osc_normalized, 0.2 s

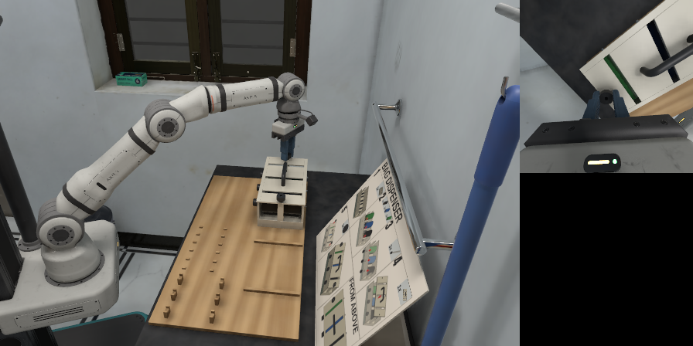R 738 65 947, 0 0 -100, -82 -57 0, 23. Base. Camera 337 -988 1551, 24 82 -51, 96 -28 0

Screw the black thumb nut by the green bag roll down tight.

[0.002, 0.003, -0.001, -0.001, -0.002, -0.673, 0.69, 0.000, 0.000, 0.000]
